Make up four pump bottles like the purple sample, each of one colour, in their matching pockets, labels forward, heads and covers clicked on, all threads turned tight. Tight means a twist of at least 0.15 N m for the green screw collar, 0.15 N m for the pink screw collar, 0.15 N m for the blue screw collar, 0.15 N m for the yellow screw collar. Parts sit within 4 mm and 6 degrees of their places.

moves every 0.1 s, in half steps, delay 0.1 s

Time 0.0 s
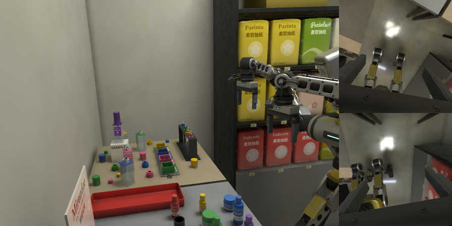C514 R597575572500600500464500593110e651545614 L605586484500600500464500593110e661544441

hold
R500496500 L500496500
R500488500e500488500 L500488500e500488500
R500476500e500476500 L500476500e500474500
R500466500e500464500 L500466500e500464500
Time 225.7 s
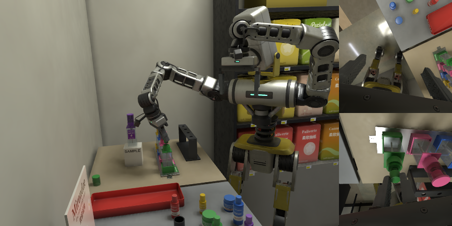C514 R493601533535592518455500589018e492525588 L560541474500600500414500551110e631499475

R500498500
R500494500
R497478499497500506500
R495462498493500513500
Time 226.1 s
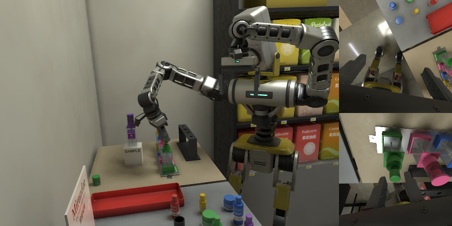C514 R493600533534592517455500589034e492525588 L560541474500600500414500551110e631499476

R495450498489500522500
R495446496487500527500
R498466496491500518500
R500490500
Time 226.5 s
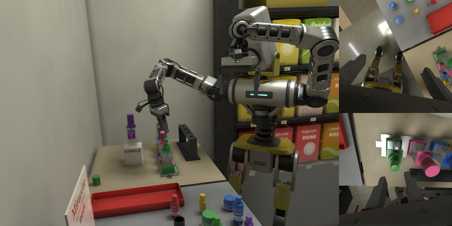C514 R492589532519598509455500589034e495522596 L560541475500600500414500551110e631499475

hold
hold
hold
R501496497498502501500
R503488494496508502500
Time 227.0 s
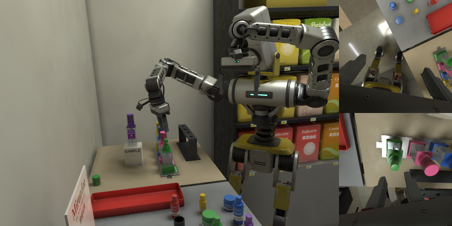C514 R492589532518598509455500589034e495522597 L560541474500600500414500551110e631499475

R507478487493514504500e510484511
R511468483487520505500e517476516
R515458481483528506500e524474524
R518450482482532505500e526474529
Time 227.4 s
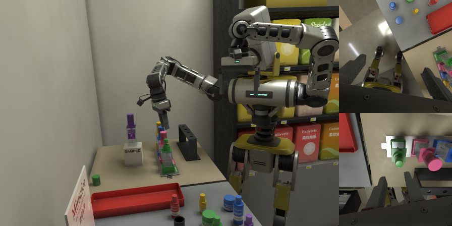C514 R493585529516599501464505593034e497519599 L560541474500600500414500551110e631499475

R520446483479536504500e531474534
R521446484479538502500e533476537
R521450489478536498500e534482539
R520454490480534497500e533486537
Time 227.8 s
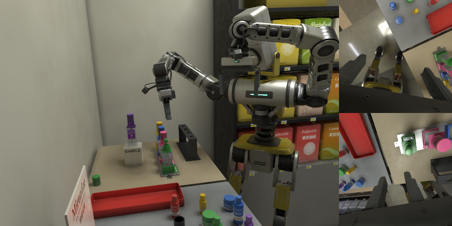C514 R497573526510598482490519598034e504513606 L560541474500600500414500551110e631499475

R517460494482530496500e528492533
R513470495485522497500e523494527
R508480498489514497500e515496517
R504490500e507500510
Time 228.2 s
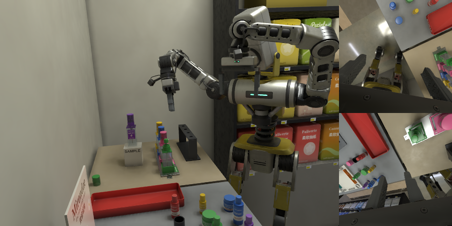C514 R501564524507594467513532594034e510511614 L560541474500600500414500551110e631499475

R502498499499502498500
hold
hold
R498500501
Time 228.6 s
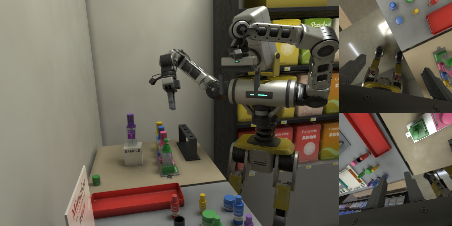C514 R502563524508593464516534593034e511511615 L560541474500600500414500551110e631499475

R495500503500502500500
R487500505500506500500
R472502512496512497500e493520513
R458508519497520495500e487536523
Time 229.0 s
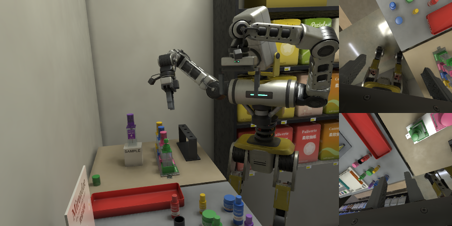C514 R500563525507593464519534592034e511511615 L560541474500600500414500551110e631499476

R446514526498526492500e482546523
R438522528496532488500e482554523
R434534530497536486500e479564520
R434548530502538483500e473574514
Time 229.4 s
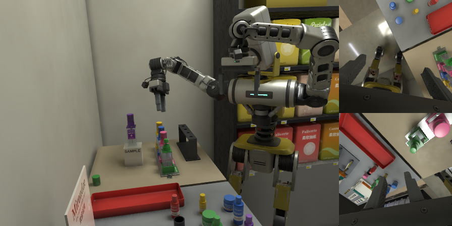C514 R487567531506591460541535584034e508521620 L560541474500600500414500551110e631499475

R439560525506538481500e470578502
R446570517509536482500e469576491
R454578506513532482500e465578480
R461582495516530483500e462574466
